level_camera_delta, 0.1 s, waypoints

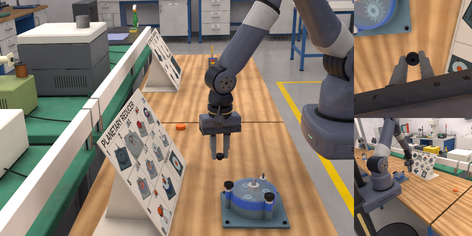R 107 538 1101, 0 100 0, -99 0 -16, 24. Base. Camera 655, -1 36 93, 100 3 0

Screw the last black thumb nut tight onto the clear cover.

R582484455500446499489 B500499500
